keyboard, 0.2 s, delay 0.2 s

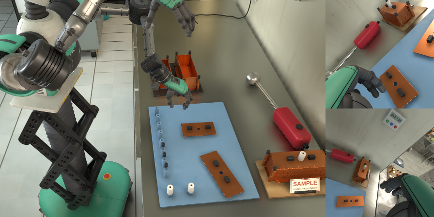R 21 413 777, 0 100 0, 98 0 -18, 96, tips 15 -12 123, 21 106 124, 4 106 125, -13 107 122, -28 104 102. L 73 845 932, 2 100 1, -100 2 4, 36, tips 15 -21 124, 24 -72 125, 6 -72 126, -10 -40 66, -21 -39 60. Base. Camera 990, 1 68 73, 100 -1 0

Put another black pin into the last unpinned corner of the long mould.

L> a20 f5 s49 e2 x1
